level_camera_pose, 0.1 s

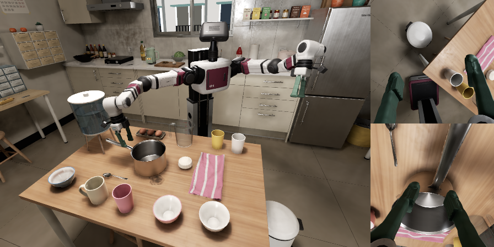R -321 536 765, 17 98 -6, 30 0 95, 42. L 528 325 810, -10 94 -31, -72 -29 -63, 100. Camera 687, -2 50 87, 100 3 0
R420634441517598494530500595042 L632581453490594469428471437100

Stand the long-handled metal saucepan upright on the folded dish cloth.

R418635444517598495527500596042 L632581452
